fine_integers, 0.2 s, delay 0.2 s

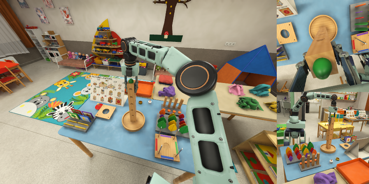R 396 483 396, 0 1 -100, 38 -92 -1, 48. Base. Camera -7 181 793, 65 40 -64, 52 -85 0
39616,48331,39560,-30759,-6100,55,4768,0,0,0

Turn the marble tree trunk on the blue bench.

39511,48296,40155,-28538,-12797,-23,3785,-11,-14,1
